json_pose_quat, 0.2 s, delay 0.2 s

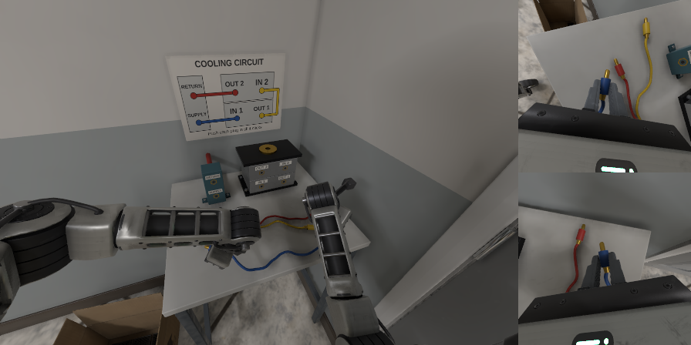R 455 -356 71, 27 -53 -80, -88 -48 2, 16. L 438 17 71, 40 34 -85, 83 -52 19, 16. Base. Head -15 36. Camera 125 -23 541, 78 -21 -59, -26 -97 0
{"right": {"position": [0.455, -0.356, 0.071], "rotation": [0.169, 0.818, -0.481, 0.267], "gripper": 0.016}, "left": {"position": [0.438, 0.017, 0.071], "rotation": [0.047, -0.830, -0.486, -0.272], "gripper": 0.016}, "base": [0.000, 0.000, 0.000], "head": [-0.261, 0.628]}

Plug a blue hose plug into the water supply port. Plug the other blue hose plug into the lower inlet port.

{"right": {"position": [0.482, -0.318, 0.077], "rotation": [0.179, 0.880, -0.341, 0.278], "gripper": 0.000}, "left": {"position": [0.468, 0.014, 0.078], "rotation": [-0.002, -0.881, -0.384, -0.275], "gripper": 0.000}, "head": [-0.263, 0.628]}
